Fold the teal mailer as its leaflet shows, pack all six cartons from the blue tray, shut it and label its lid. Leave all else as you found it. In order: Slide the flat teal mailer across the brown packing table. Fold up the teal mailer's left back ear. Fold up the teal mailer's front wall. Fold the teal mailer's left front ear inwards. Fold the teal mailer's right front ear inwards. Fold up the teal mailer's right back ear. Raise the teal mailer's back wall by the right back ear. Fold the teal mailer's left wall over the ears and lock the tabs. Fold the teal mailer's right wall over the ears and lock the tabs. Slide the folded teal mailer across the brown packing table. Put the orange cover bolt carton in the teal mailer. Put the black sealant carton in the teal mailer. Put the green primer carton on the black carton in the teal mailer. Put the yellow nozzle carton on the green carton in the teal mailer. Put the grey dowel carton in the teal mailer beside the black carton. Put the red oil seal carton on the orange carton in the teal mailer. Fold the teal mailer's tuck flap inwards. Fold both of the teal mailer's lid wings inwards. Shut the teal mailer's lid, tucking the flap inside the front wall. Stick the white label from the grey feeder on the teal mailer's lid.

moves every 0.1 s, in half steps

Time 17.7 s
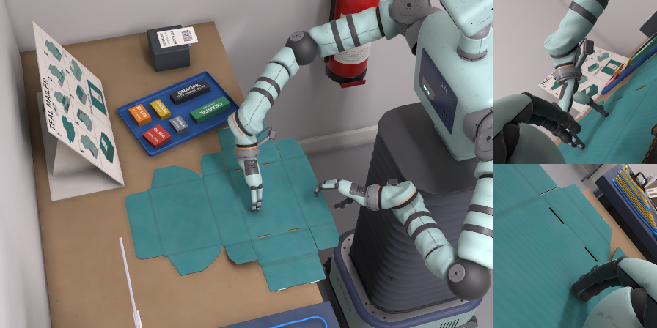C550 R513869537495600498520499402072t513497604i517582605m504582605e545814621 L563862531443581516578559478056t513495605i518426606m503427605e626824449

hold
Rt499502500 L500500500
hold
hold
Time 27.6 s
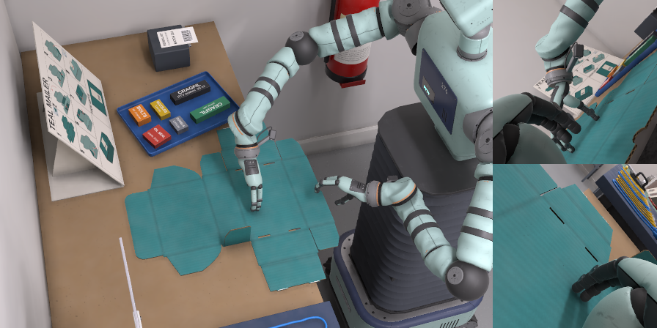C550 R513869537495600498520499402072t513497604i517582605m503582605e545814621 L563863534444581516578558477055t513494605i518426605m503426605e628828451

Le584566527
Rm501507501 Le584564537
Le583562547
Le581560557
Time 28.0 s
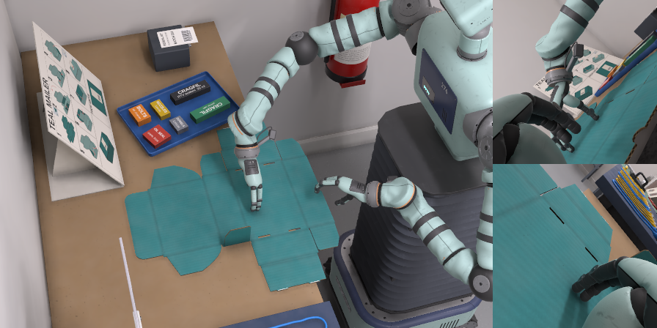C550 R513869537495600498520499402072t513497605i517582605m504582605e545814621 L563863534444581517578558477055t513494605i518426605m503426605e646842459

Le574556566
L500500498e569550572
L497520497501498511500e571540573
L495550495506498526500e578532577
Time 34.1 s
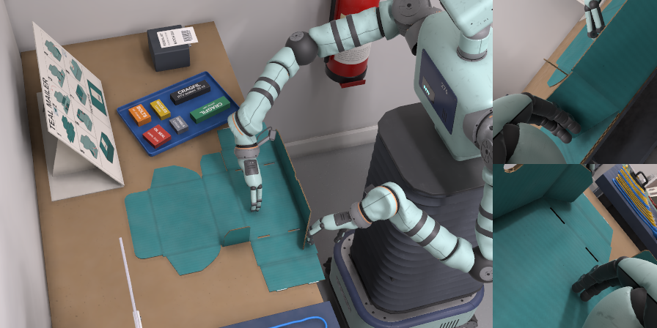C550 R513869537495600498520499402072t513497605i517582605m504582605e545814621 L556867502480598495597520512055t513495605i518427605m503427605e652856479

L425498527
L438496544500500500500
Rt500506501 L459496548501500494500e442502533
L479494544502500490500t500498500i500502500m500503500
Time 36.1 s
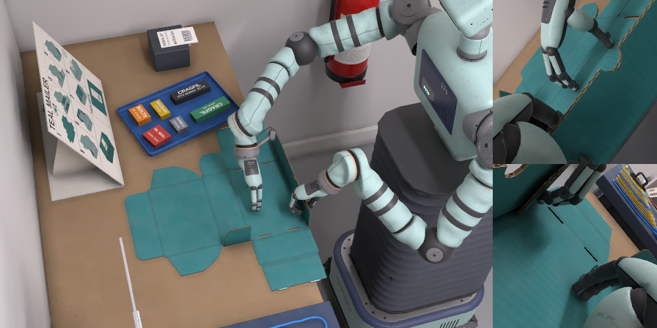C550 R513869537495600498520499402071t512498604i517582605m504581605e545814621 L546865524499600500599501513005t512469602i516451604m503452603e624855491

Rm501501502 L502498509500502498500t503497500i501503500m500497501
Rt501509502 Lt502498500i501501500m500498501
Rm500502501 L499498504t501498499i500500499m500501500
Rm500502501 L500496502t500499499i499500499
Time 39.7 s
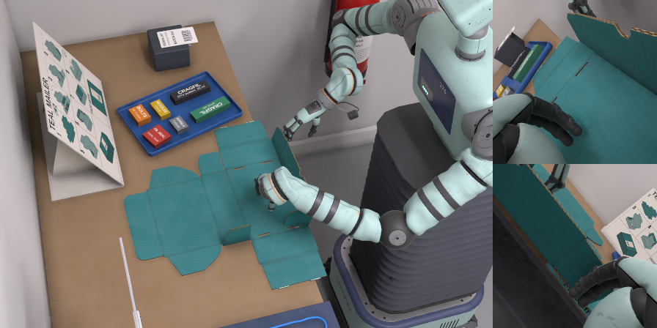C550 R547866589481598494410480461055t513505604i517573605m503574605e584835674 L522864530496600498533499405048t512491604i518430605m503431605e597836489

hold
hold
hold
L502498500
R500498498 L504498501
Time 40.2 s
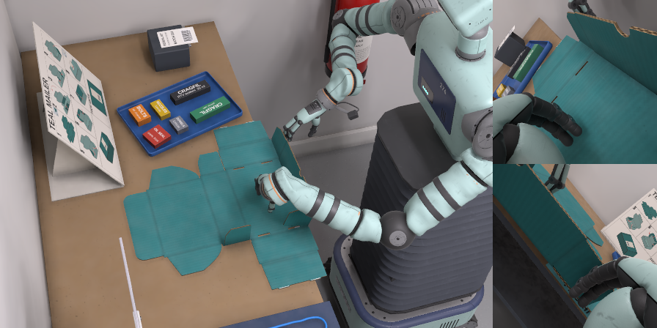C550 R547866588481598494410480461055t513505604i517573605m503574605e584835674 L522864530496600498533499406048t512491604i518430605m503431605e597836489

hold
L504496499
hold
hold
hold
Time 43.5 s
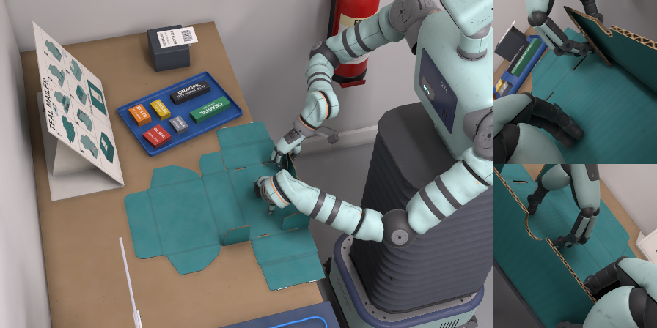C550 R536864561499600500409499458007t512530603i517550604m503550603e565839642 L522869532495600498536501407047t512493604i518434605m503433605e598838491

R503496495t501502500i501499500m500500499 Lt501495500m500498500
R501494496t500501500i501501500 Li500498500
R499492498t500500499i501501500m500500499 Lt501496500i500498501
R499492498t500500499i500502500m500502500 Lt501497500
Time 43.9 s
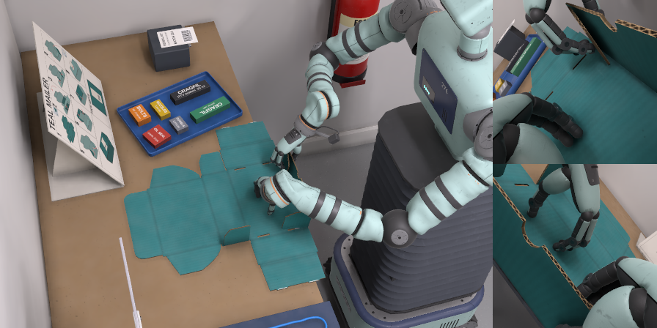C550 R536864560499600500410499457010t512528603i518552604m503550602e565839642 L522869532495600498536500407047t512492604i518433605m503432605e598838491

R500492500t500499499i500502500m500503500 L502518499
R500486500i500503500
R498464500t500490501i500510501m500509502e484486496 Lm500499500
R498440500t501484501i500516500m500512502e476478490 Lt501498500
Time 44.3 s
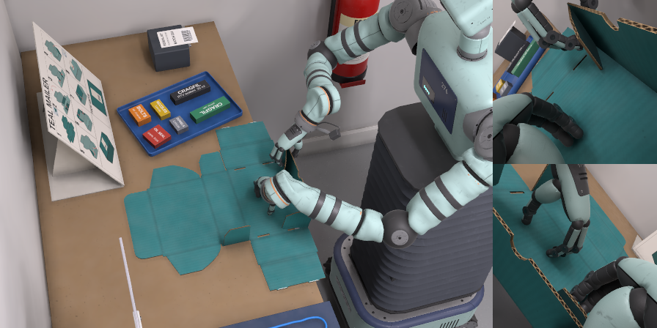C550 R536858560499600500410499457023t512522604i518560605m503557603e563838641 L522869532495600499536501407048t512493604i518433605m503431605e598838491

R500430500t501484501i500516500m500511502
R495434503500498500500t501497500i500498500m500498501
R474464522494492507500t500503500i500489500m500501501
R451494541488484516500t500503500m500502500
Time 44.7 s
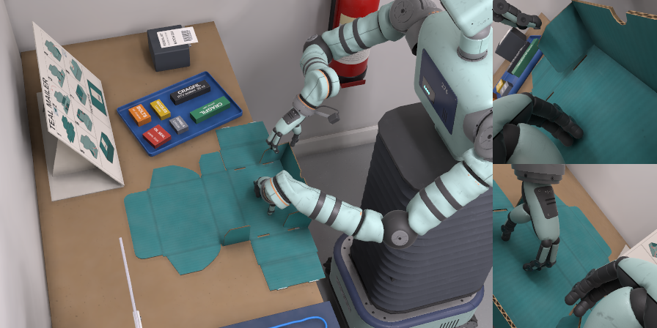C550 R532848563496600497412494454033t513515604i518561605m503561605e560834642 L522869532495600499536501407048t512492604i518433605m503431605e598838491

R440508551485480521500t500508500i500499500m500498500 Li500498500
R438510553482478522500t501519496i500495498m500492498
R436510552482478524500t500503500i500497500m500496500
R436510550484480525500t500501501m500496501
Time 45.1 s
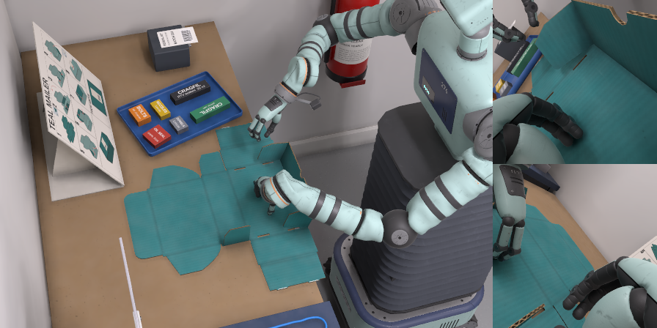C550 R518850574481596482423474442019t513525603i518556604m503557604e567831662 L522869532495600499536501407048t511493604i518434605m503431605e599838491

R438510551484480523500t500496501i500503501m500501501
R437512548482478522500t501511497i500494499m500496499
R429520538483478520500t500500501i500499500m500499500
R422526524483482518500t500504499i500497499m500497499
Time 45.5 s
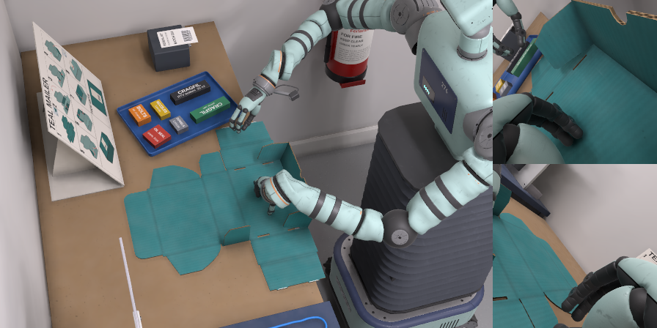C550 R503853583470590467438455435015t513527604i518554605m503555605e572825673 L522869532495600499536501407048t511493604i518434604m503431605e598838491

R417534502486486515500t499495502i500502501m500501501
R418542480487486511500
R423544469489488510500
R424540473492494508500t500498500e412420429
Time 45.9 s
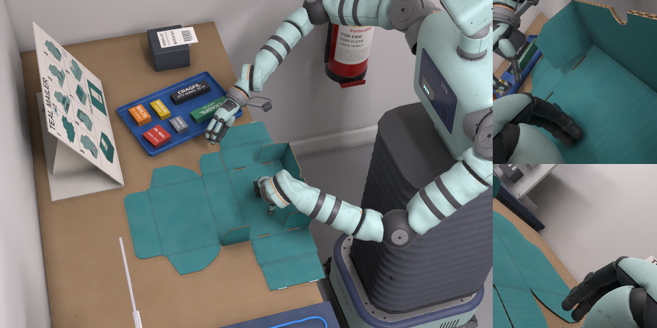C550 R485862578466583456449444435019t513524605i518556605m503556605e559815666 L522869532495600499536501407048t511493604i518434604m503431605e599838491

R445522489494496507500e440444442
R476506496
hold
hold
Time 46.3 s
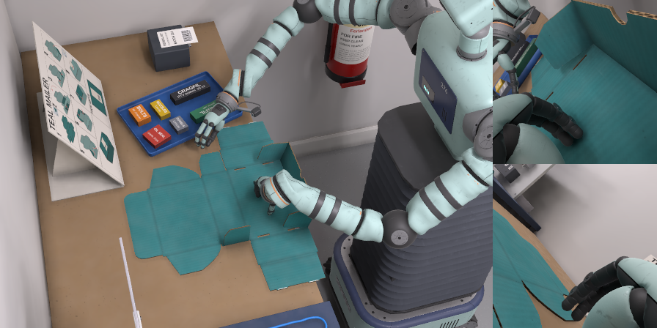C550 R480864577465581453451442435020t513523604i518556605m503556606e551807658 L522869532495600499536501407048t511493604i518434604m503431605e599838491

hold
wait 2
R499500498
hold
hold
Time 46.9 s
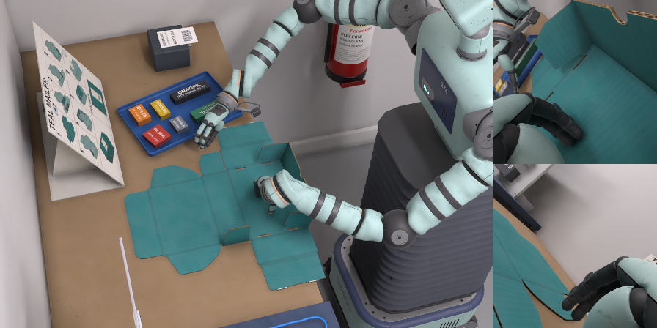C550 R480864577465581454451442435020t513523604i518556605m503556606e551807658 L522869532495600499536501407048t511493604i518434604m503431605e599838491

R506514493502502499500
R511526490502504499500
R512520486
R508506483
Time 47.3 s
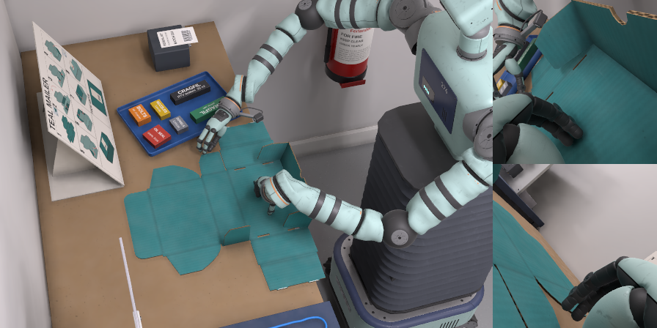C550 R482868575465582455450443435018t512525604i518556605m503556606e553813658 L522869532495600499536501407048t511493604i518434604m503431605e599838491

R506500483496500499500
R503496486492500498500
R502486490487500495500t502498501
R502478492479500493500t504499501
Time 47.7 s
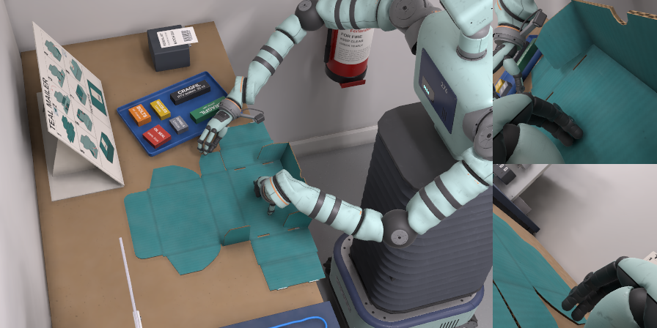C550 R482866574467579449448440440023t508520605i518556605m503556606e553813657 L522869532495600499536501407049t511494604i518434604m503431605e598838491

R503466488473500493500t506501501
R505458481471500493500t508503500
R510454467481498495500t510505500
R514456452t513505499i500502500m500502500
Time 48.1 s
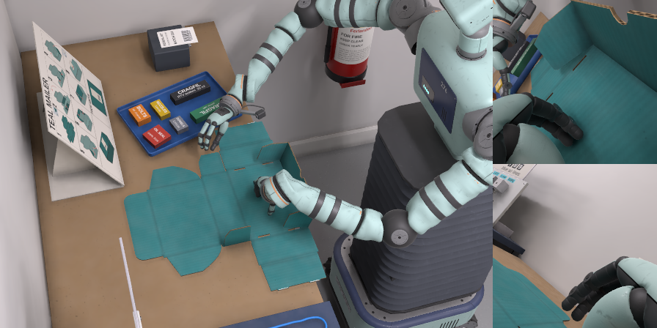C550 R484857569470572437446433449022t514522605i518556605m503556606e552811658 L522869532495600499536501407049t512494604i517434604m503431605e599838491

R513464446505500497500t503501499
R517472440513500497500t498499500
R513482448521498497500
R508490461524498496500e513554456
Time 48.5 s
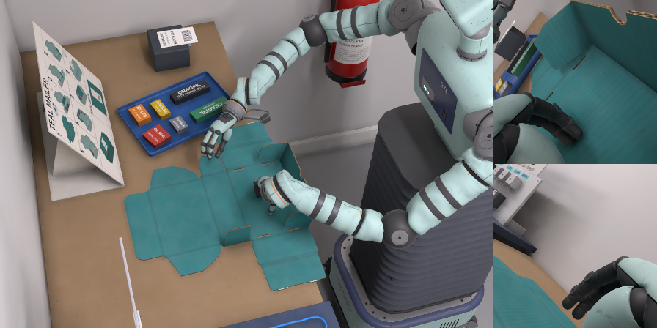C550 R487852557473579446445441441024t514521605i518558605m503558606e556824652 L522869532495600498536501407049t512493604i517434604m503430605e599838491

R501496478517500498500
R500498492506502499500
hold
hold
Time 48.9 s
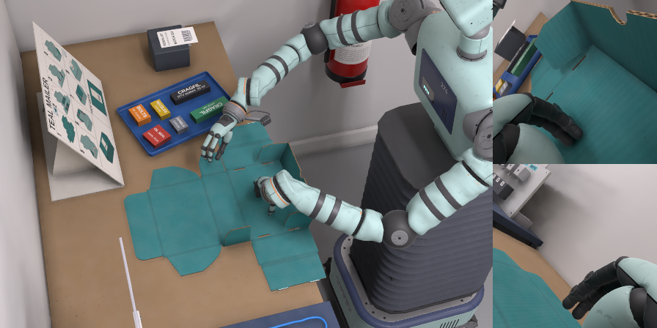C550 R487852555473582450444444439024t513521605i518558605m503558606e557827649 L522869532495600499536501407049t512494604i518434604m503430605e598838491

hold
hold
R490506533503500505500t500504499i500498499m500498499
R481514568506498510500t500508498i500495499m500497499
R480516580508498510500t499503500i500499500m500499500
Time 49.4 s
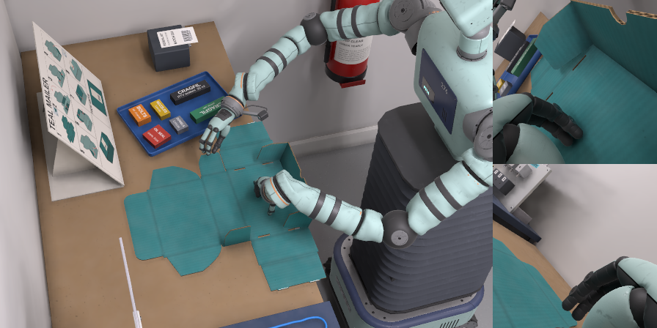C550 R484854565470582452447443437017t513526604i518555605m503556605e557824654 L522869532495600498536501407049t512493604i518434604m503430605e598838491

R479520577508500510500t500504499i500498500m500499500e498456543
R482540557504500507500t499496501i500501501e514508518
R489556536503500505500
R496540517i500501500
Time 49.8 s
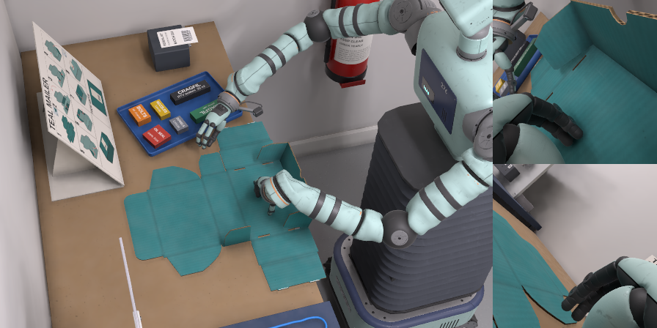C550 R481864576466582454450443435019t513524604i518555606m503556605e560825659 L522869532495600499536501407049t512494604i517434604m503431605e598839490

hold
hold
R500498498
R500500498
R506514493
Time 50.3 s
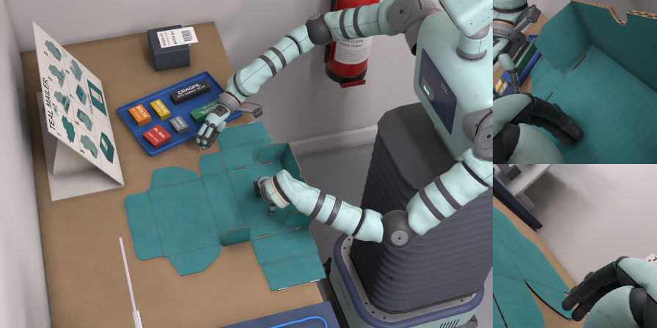C550 R481864577465582455450443435020t512523605i518556605m503556605e561827658 L522869532495600498536501407049t512494604i517434604m503431605e598839490

R511526490
R509520488
R505506487
R504502484t501498500
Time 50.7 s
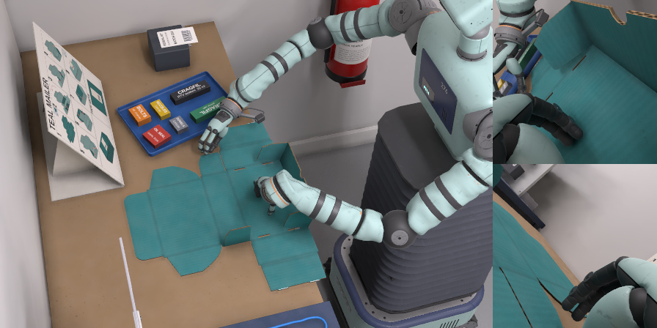C550 R483868575465582455450443435017t512525604i518556605m503556605e562829657 L522869532494600498536501407049t512494604i517434604m503431605e598839491

R503500486t501497500
R503496488
R502490490t504497501
R503478488
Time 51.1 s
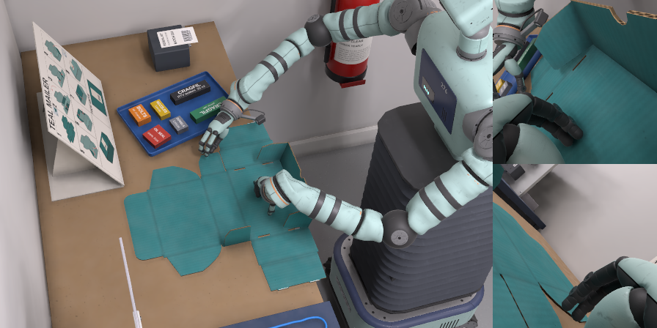C550 R483867573465582455450443435021t509521604i518556605m503556605e560827657 L522869532495600498536501407049t512494604i517434604m503431605e598839490

R506468485500498500500t506500501
R509460480t508503500e500502498
R508460475t510504500e513528489
R505474481498502500500t512506500e507518489
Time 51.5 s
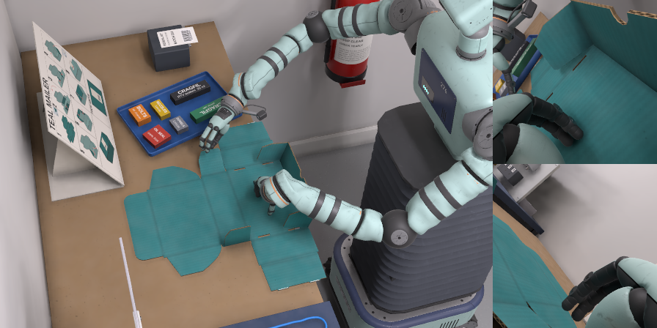C550 R484860571465582455451443434026t506517605i518556605m503556605e559825657 L522869532495600498536500407049t512494604i517435604m503431605e598838490

Rt514508499e501506494
Rt514509499
Rt515510499
Rt516510499
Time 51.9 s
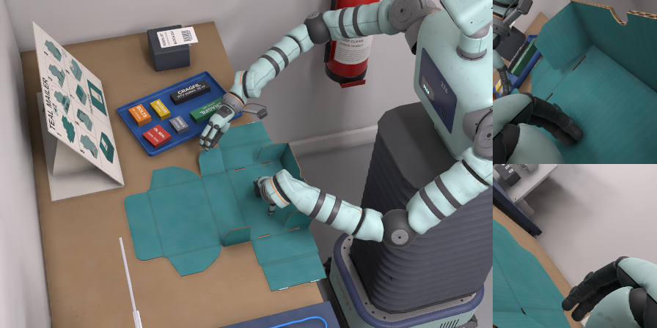C550 R484858570465582455450443435024t507519604i518556605m503556605e560825657 L522869532495600498536500407049t512494604i517435604m503431605e599838491

R503500486t516511498
R508488469t517510498
R510474453t511504499i500502500m500502500
R510470453500500500500t495495501
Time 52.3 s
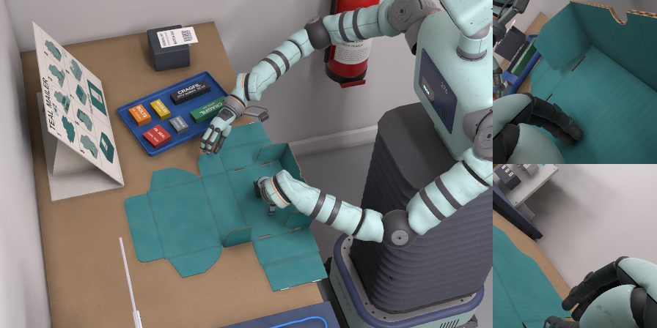C550 R485855564465582455450443435015t523529603i518556605m503556605e560828654 L522869531495600498536501407049t512494604i517435604m503430605e599838490

R511478453502500499500t490493501
R510488459505500497500t492494501
R507492465509500496500t496497500
R503496478t498498500
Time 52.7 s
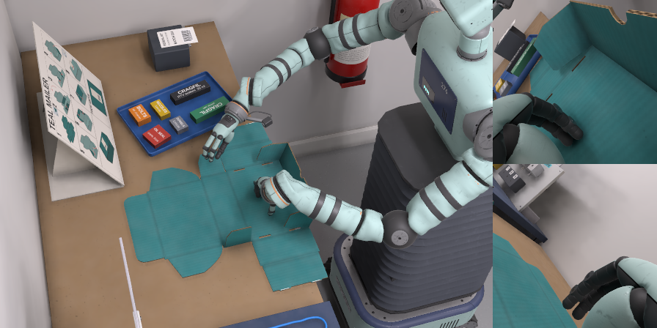C550 R487852556467585458449447432023t514522604i518558605m503557605e559831646 L522869531495600498536500407049t512494604i517435604m503430605e599838490

hold
hold
hold
hold
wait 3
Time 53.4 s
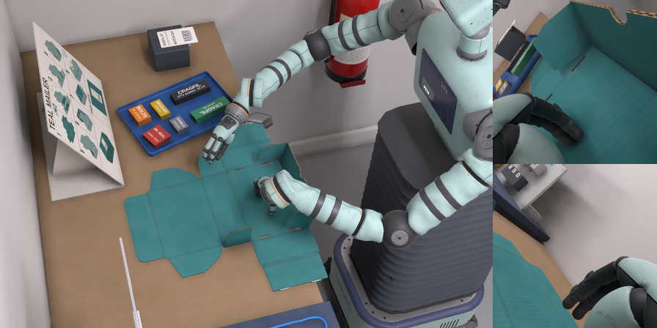C550 R488852555467585459449447432024t513521604i518558605m503557605e559831646 L522869532495600498536500407049t512494604i517435604m503430605e599838491

R488506534498500500500t500501500i500499500
R477514568496498501500t501508498i500495499m500498499
R474516582493498502500t500502500i500499500m500499500
R472520580493498502500t500508499i500495499m500497500e499464547
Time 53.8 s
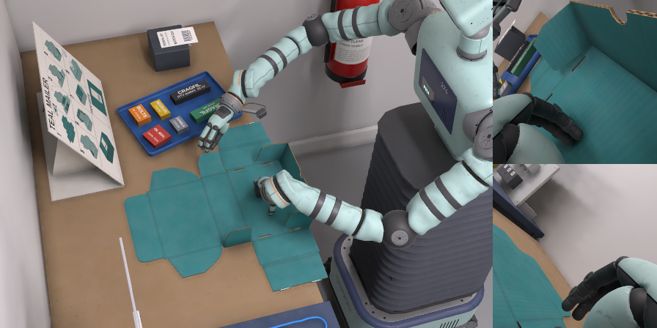C550 R483856569466583455451444433018t513525603i518555605m503556605e558825655 L522869532495600498536500407049t512495604i517435604m503431605e599838491

R477538560t499498501i500501501m500499501
R485554537498500501500t500503500i500498500m500499500
R494538517t500496501i500502501
R499514506
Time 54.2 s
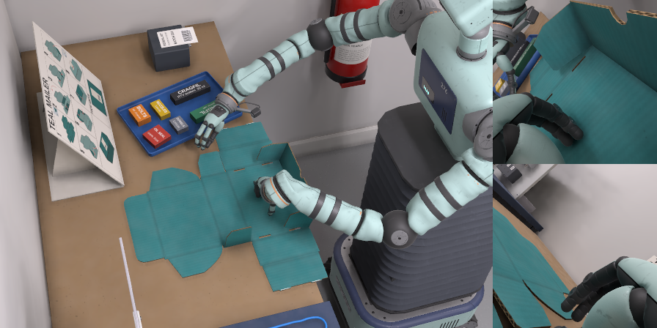C550 R480864576466582454451442434016t513526604i518554605m503555605e562830656 L522869532495600498536500407049t512495604i517435604m503431605e598838490

Rm500501500
hold
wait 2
R500498498
hold
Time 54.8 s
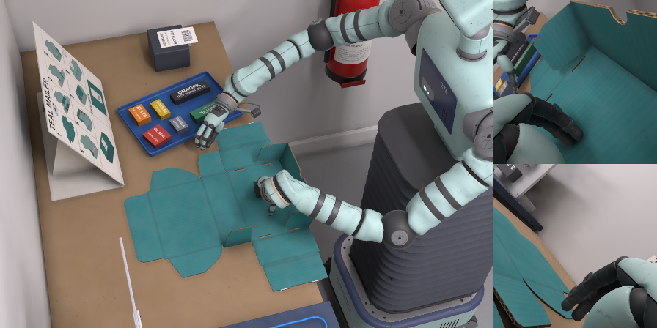C550 R480864576466582454451443434019t513523604i518555606m503556605e562830656 L522869532495600498536500407049t512495604i517435604m503431605e598838491

R500498498
hold
hold
R504514491
R508526483
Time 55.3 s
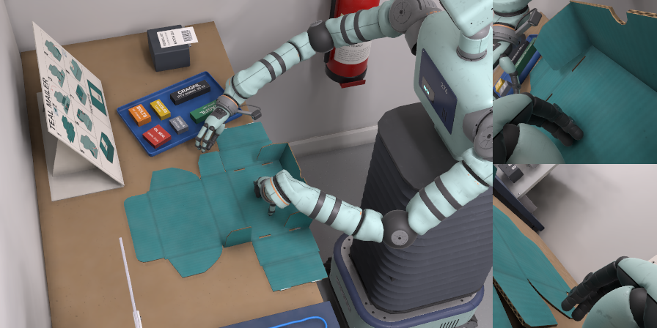C550 R481866575466582454452442434019t513523604i518555606m503556605e563831655 L522869532495600498536500407049t512495604i517435604m503431605e598838491

R509520480
R508504477
R504490483
R499476489
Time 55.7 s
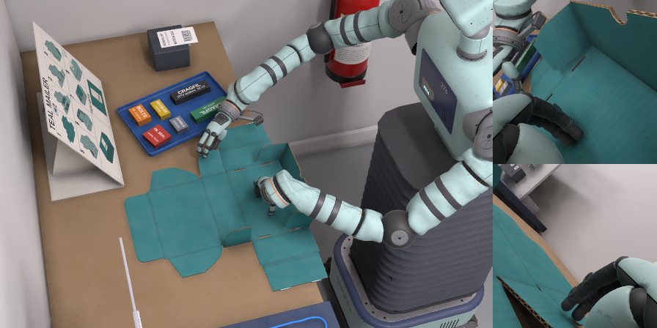C550 R482866571466582454451443434020t512523604i518555606m503556605e562831653 L522869532495600498536500407049t512495604i517435604m503431605e598838491

R501466488t500499500
R504460483e472450514
R509458473e476458506
R511456464
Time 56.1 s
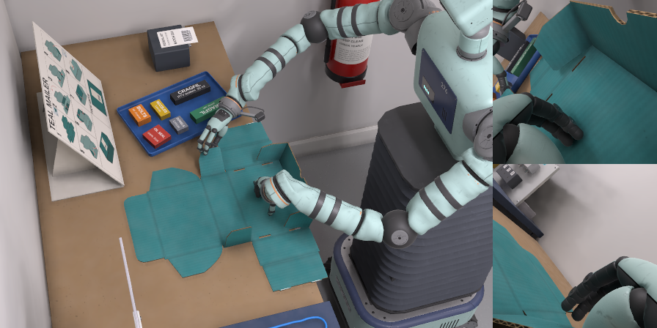C550 R483858567466582454452442434021t512522605i518555606m503556605e557823655 L522869532495600498536500407049t512495604i517435604m503431605e599838491

R515460454t501501500
R516470450t501499500i500502500m500502500
R514482452505500497500
R509490457510500494500t501499500i500503500m500502500
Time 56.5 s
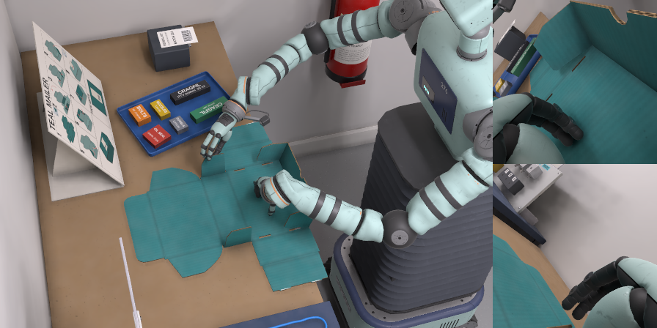C550 R486853556467584456451445433024t512520605i518557606m503558605e558828649 L522869532495600498536500407049t512495604i517435604m503431605e598838491

R503498455514500493500t501498500i500503500m500502500
R501504455518500492500
R501508455521500491500t501495500i500504500m500504501
R500512457523500489500
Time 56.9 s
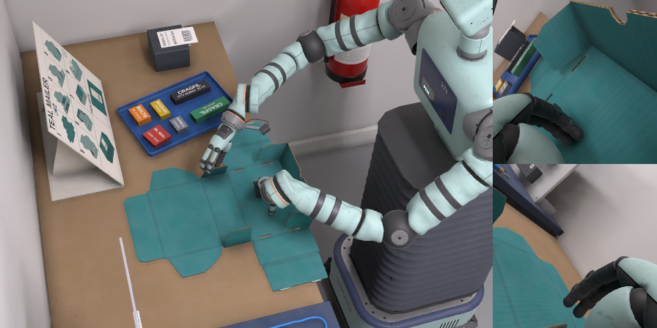C550 R487854547473591468448458426032t513516605i518561606m503561605e554827639 L522869532495600498536500407049t512495604i517435604m503431605e599838491

R502520459523500489500m500503500
R503526464523500489500
R505532470521500491500
R506536477514500493500
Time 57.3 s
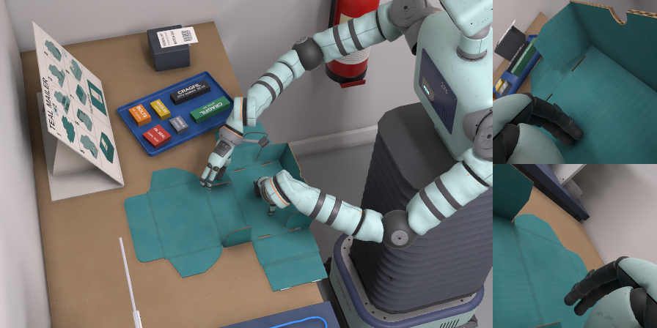C550 R488861540480597483445475420036t513514605i518562606m503563605e550824628 L522869532495600498536500407049t512495604i517435604m503431605e599838491

R504536484507500496500
R502530490t501501500
R501518496t501501499
R499504504t501502499
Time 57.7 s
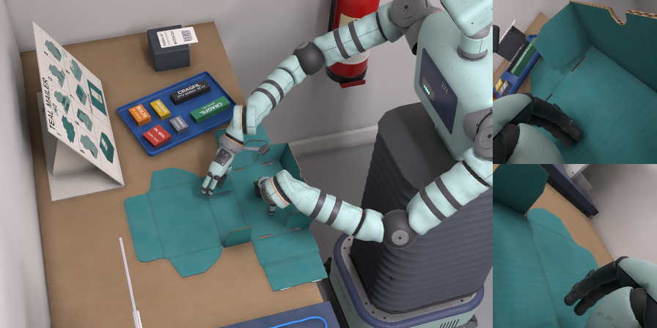C550 R488866539481597485445477420035t512515604i518562606m503563605e551825624 L522869532494600498536501407049t512494604i517435604m503430605e599838491

R493480521t502502500
R486452542
R478450563
R477462570
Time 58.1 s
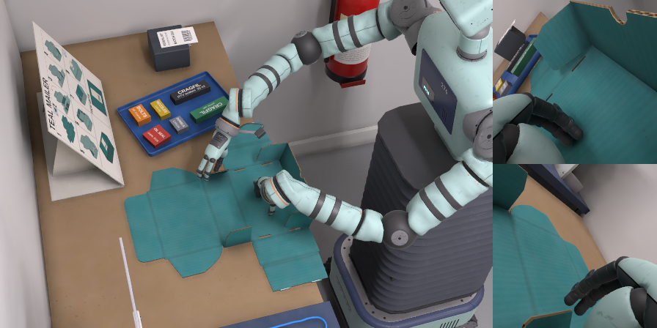C550 R485857549481597485445477420034t514516604i518562606m503563605e549822631 L522869531495600498536500407049t512494604i517435604m503430605e598838491

R487456546501494502500t499500500
R496444517505484505500t499502500i500498500m500498500
R499458504508476508500t499503500i500496499m500499500
R501482502510470511500t500501500i500499499m500498500
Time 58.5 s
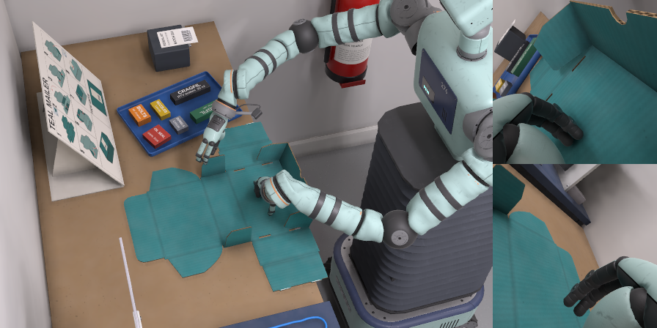C550 R484849554478597487458478412030t513518604i518560605m503562605e547816637 L522869531495600498536500407049t512494604i517435604m503431605e599838491

R501494502508468510500t500503500i500497500
R501498502508468510500t500500501i500501500
R501500502510468511500
R501500504510466511500t500499500
